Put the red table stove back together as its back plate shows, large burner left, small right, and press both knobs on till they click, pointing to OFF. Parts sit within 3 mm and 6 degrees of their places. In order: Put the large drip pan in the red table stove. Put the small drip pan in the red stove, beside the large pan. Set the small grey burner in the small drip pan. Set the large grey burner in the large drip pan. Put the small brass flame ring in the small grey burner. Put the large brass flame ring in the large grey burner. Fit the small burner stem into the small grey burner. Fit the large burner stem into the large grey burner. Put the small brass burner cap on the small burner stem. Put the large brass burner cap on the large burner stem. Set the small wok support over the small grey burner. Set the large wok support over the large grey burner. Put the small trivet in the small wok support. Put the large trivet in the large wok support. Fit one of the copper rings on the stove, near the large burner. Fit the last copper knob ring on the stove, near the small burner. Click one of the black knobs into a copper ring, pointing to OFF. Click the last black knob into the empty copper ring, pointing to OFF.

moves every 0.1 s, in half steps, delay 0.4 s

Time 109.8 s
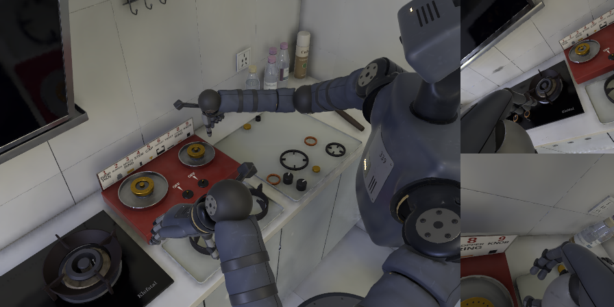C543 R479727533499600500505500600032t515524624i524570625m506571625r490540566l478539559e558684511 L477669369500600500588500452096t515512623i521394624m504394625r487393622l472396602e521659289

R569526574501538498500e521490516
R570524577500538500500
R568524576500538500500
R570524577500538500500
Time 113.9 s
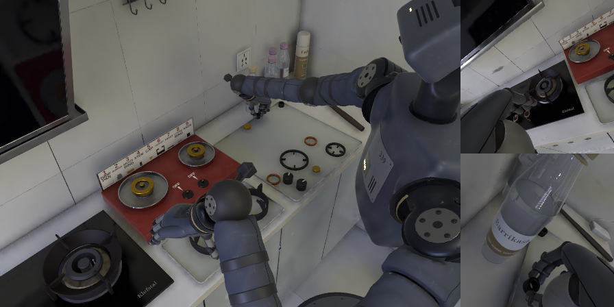C543 R523749582500600500579500562014t515532624i524563625m507560625r490540562l479539556e565680517 L477669369500600500588500452096t515512623i521394624m504394625r487393622l472396602e521658289

R445476416500460500500l500501498
R446476419500460500500i498489496m500494497r499501498
R443476422497462500500
R439474424497462500500
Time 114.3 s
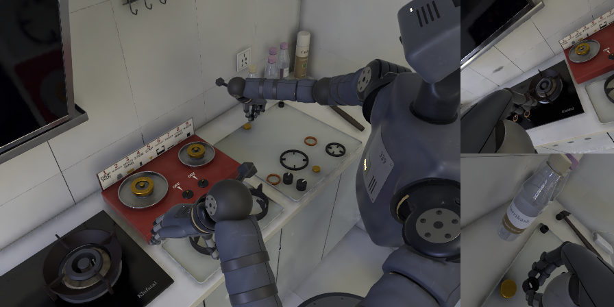C543 R516740566500600500562500579013t514533624i524563626m506560625r491540559l479540553e576682519 L477669368500600500588500452096t515512623i521394624m504394625r487393622l472396602e521659289

R435476426500462500500m500495498r500502499l500501499e472500491
R434476428500462500500e466498492
R432474431500462500500
R429474434499462502500
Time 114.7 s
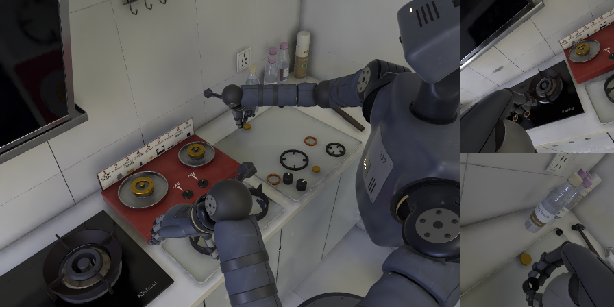C543 R504735548500600500537500593013t514533624i524562626m506559624r490542556l478541551e575684518 L477669369500600500588500452096t515512623i521394624m504394625r487393622l472396602e521659289

R425476436499462502500
R424478438500462500500
R423482442500462500500
R424486445499464502500
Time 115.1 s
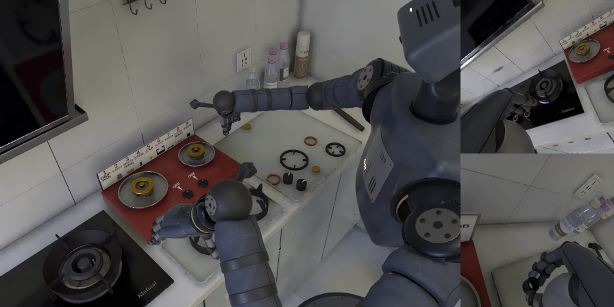C543 R490730533501600500509500600013t514533624i524562626m506559624r490543556l478542550e568684516 L477669369500600500588500452096t515512623i521394624m504394625r487393622l472396602e521659289

R443506460499472502500
R468526479500484500500
R489524494
R498510499
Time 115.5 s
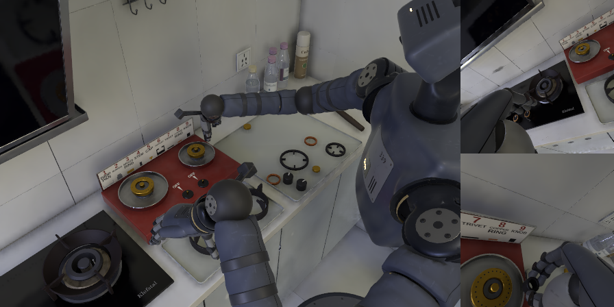C543 R474725519501600500480500598013t514533624i524562626m506559624r490543556l478542550e558684511 L477669368499600500588500452096t515512623i521394624m504394625r487393622l472396602e521659289

hold
hold
hold
R502502501500500503500
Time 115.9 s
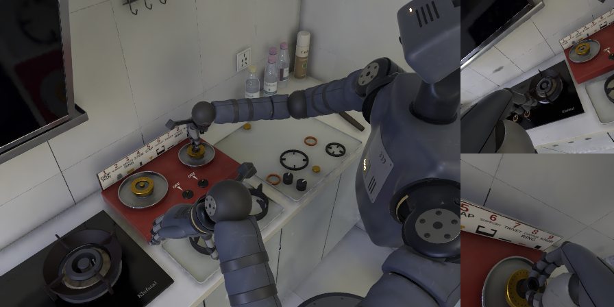C543 R465728513501600500467500594013t514533624i524562626m506559624r490543556l478542550e553685507 L477669368500600500588500452096t515512623i521394624m504394625r487393622l472396602e521659289

R503504502499500504500
R503506502
R502508501
R500510500
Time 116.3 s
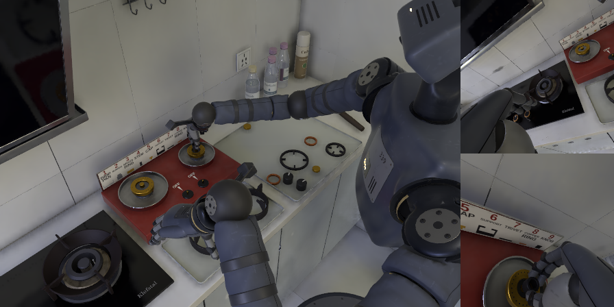C543 R465728513500600500467500594013t514533624i524562626m506559624r490543556l478542550e553685507 L477669368500600500588500452096t515512623i521394624m504394625r487393622l472396602e521659289

R498508499
R501508498
R501508498
R500510500
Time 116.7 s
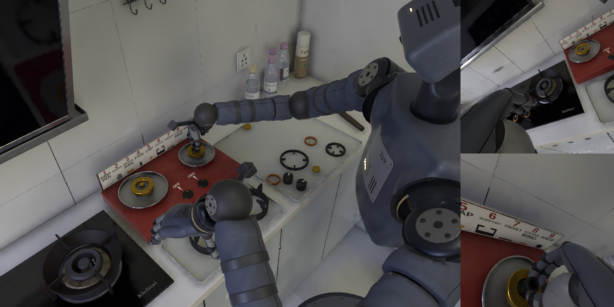C543 R466730514499600499467500594013t514533624i524562626m506559624r490543556l478542550e554686507 L477669369499600500588500452096t515512623i521394624m504394625r487393622l472396602e521659289

R500510500
hold
hold
hold
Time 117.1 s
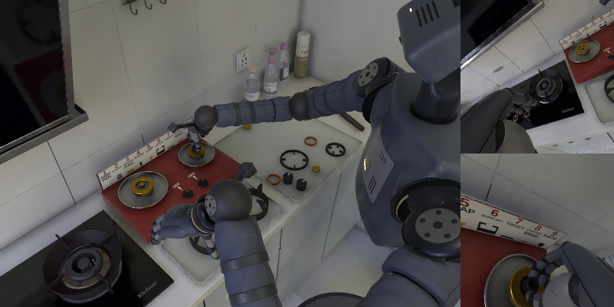C543 R466732514499600499467500594013t514533624i524562626m506559624r490543556l478542550e554686506 L477669369500600500588500452096t515512623i521394624m504394625r487393622l472396602e521659289

R500500500
Ri498489496m500496498
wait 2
Rt502511497i499492498m500497499
R500502500t501503499i500498499m500499500
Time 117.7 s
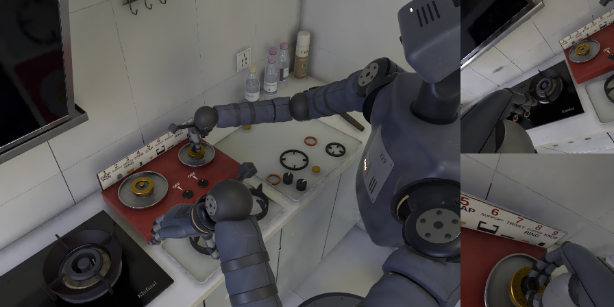C543 R466732514499600499467500594013t514533624i524562625m506559624r490543556l478542550e554687506 L477669368499600500588500452096t515512623i521394624m504394625r487393622l472396602e521659289

R500504500t500499500i500501500m500501500
Rt500498500i500502500m500502500
Rt500496500i500503500m500503500
Rt500495500i500504500m500505500
Rt501491500i500508500m500508500r500499502l500499501
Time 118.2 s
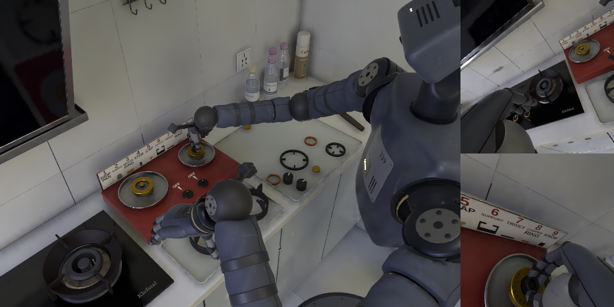C543 R466732514499600500467500595014t514532624i524563625m506560625r490543556l478542550e554687506 L477669368499600500588500452096t515512623i521394624m504394625r487393622l472396602e521659289

Rt501491500i500508500r500498506l501498505
Rt501492500i500507500r500498504l500498504
Rt501494500i500505500r500498507l501499506
Rt501496501i500503500
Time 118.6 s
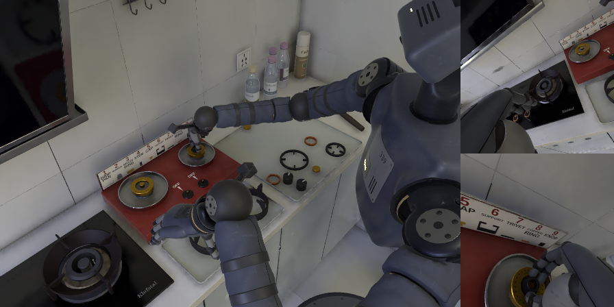C543 R465732514498600500467500595021t514529624i524566625m506564625r490543556l478542550e554687506 L477669368499600500588501452096t515512623i521394624m504394625r487393622l472396602e521659289

Rt500502500i500501500r500499505l501500504
Rt500511499i500495500m500497500r500500501l500500501
R502502501t501518497i499491499m500493498r500500497l500500498
R502500501t501517496m500493498r500500497
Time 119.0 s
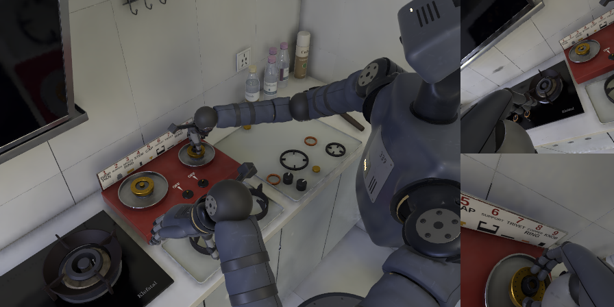C543 R466732514498600500467500594035t515521624i523573625m506569625r490540562l478539556e554687506 L477669368499600500588500452096t515512623i521394624m504394625r487393622l472396602e521659289

R500490500t501511497i499493498r500500497
R499478502t499489502i501503501m500506502r500500502l500500502
R499468502t499486503i501504501m500508502r500500502l500500502
R500470500t499485503i501505502m500507502
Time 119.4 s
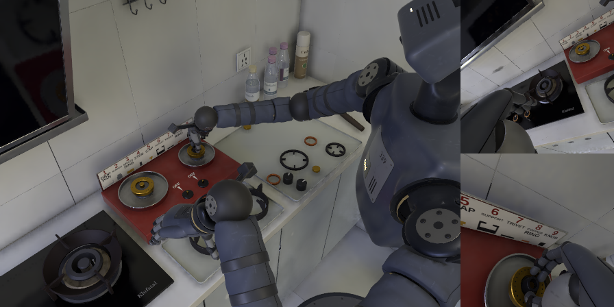C543 R466732514499600499467500594020t516532623i523568625m506565624r490540563l479540557e554687506 L477669368499600500588500452096t515512623i521394624m504394625r487393622l472396602e521659289

R500482500t500495501i500502501m500502501r500500502l500500502
Rt500501500
Rt500504499i500499499m500499500
Rl501500500
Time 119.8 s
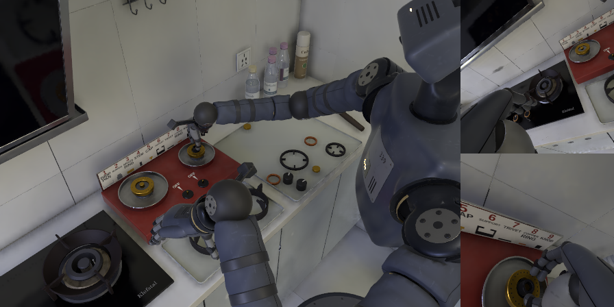C543 R466728514498600500467500595030t515524624i524569625m506569625r490540564l478539558e554686507 L477669369500600500588500452096t515512623i521394624m504394625r487393622l472396602e521659289

Rt500501500
Rt500496501i499506502m500495497
Rt500484502i497518503m499482485
Rt501476501i497528500m499475467
Rt501473499i495527497m500480458
Rt501481498i495517497
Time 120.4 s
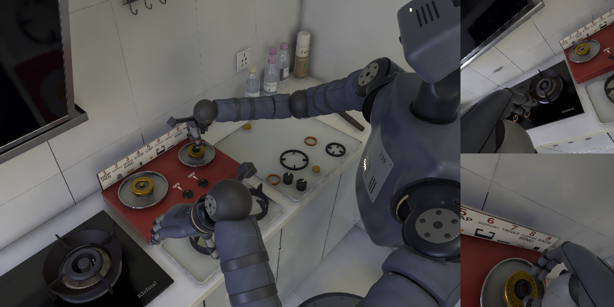C543 R466726514499600500467500594031t515524624i524570625m506570625r490540566l479539559e554685507 L477669369500600500588500452096t515512623i521394624m504394625r487393622l472396602e521659289

Rt500487497i495509497m501499482
Rm501500492
hold
Rm500500498
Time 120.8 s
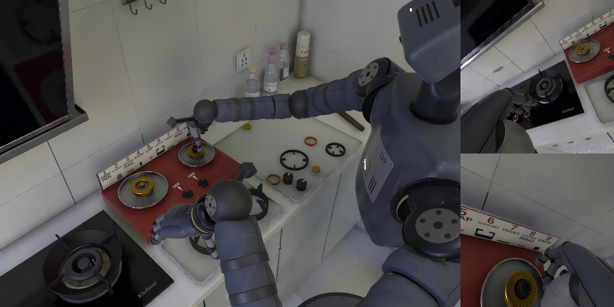C543 R466726514499600500467500594055t515501626i520597626m505545593r490540566l479539559e554685507 L477669369500600500588500452096t515512623i521394624m504394625r487393622l472396602e521659289

hold
hold
R510484510500502503500t500510501i500494500
R522466524500506503500t500517501i500488500
